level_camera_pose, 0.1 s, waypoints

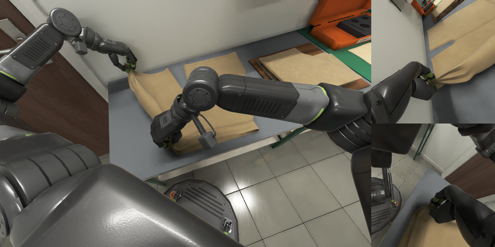R -81 399 153, 0 100 0, -97 0 -24, 0, tips 16 41 122, 21 57 126, 4 56 125, -13 52 122, -28 53 109. L -276 368 480, 0 100 0, -89 0 -46, 3, tips 16 -42 121, 21 -59 125, 4 -60 124, -13 -57 122, -27 -58 109. Base. Head 29 52. Camera 452, -7 87 48, 100 8 0
R480600288500600500403500476000t500500500i500500500m500500500r500500500l500500500 L431592370500600500411500454003t500500500i500500500m500500500r500500500l500500500 B500500500 E500500

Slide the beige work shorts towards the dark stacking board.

R482596289500600500403500476000t501515494i499487495m501495498r501501499l500501500 L436585372500600500410500456000t501487495i499510497m500503498r500501500
